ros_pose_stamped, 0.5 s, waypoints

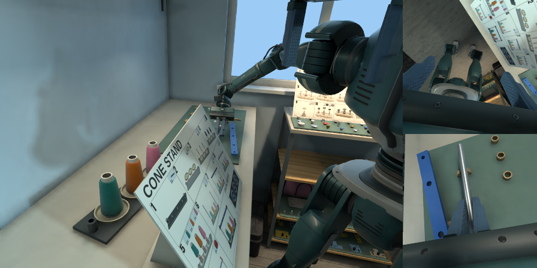R 118 -602 864, 44 53 -72, 75 -66 -3, 11. L 352 -10 1257, 0 0 -100, 0 -100 0, 110. Base. Camera 635 187 1295, -43 -80 -42, -89 46 3
right_pose: {position: {x: 0.1183, y: -0.6024, z: 0.8641}, orientation: {x: -0.848, y: -0.377, z: -0.334, w: 0.164}}
right_gripper: {position: 0.0107}
left_pose: {position: {x: 0.3520, y: -0.0095, z: 1.2570}, orientation: {x: -1.000, y: 0.000, z: 0.000, w: 0.000}}
left_gripper: {position: 0.1100}
base: {forward: 0.0000, left: 0.0000, turn_left: 0.000}

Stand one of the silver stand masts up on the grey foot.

right_pose: {position: {x: 0.2012, y: -0.6042, z: 0.9198}, orientation: {x: -0.922, y: -0.104, z: -0.267, w: 0.261}}
right_gripper: {position: 0.0000}
left_pose: {position: {x: 0.3520, y: -0.0088, z: 1.2572}, orientation: {x: -1.000, y: 0.000, z: 0.000, w: 0.000}}
base: {forward: 0.0001, left: 0.0002, turn_left: 0.000}
